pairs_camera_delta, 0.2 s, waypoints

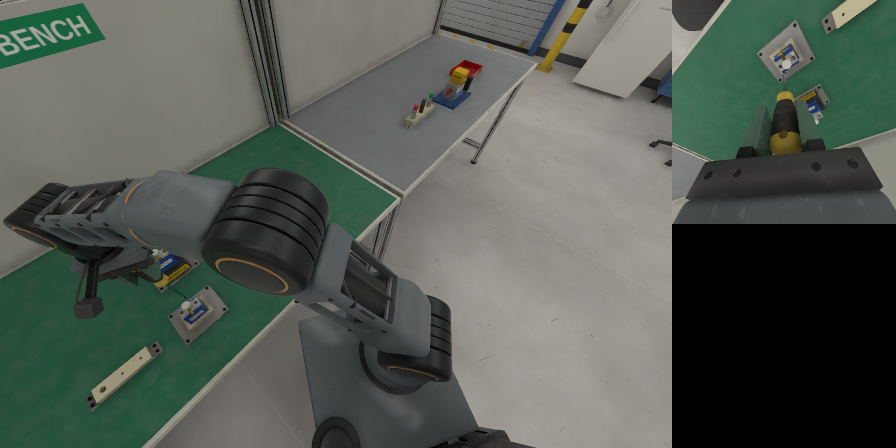R -383 97 504, 0 57 82, -92 32 -22, 31. Base. Camera 737, 0 -57 -82

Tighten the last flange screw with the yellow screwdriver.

position x=-2 y=+0 z=-1 rotation rx=+0.0 ry=-13.9 rz=-20.1 grip=-9 | base forward=+0 left=+0 turn_left=+0.0
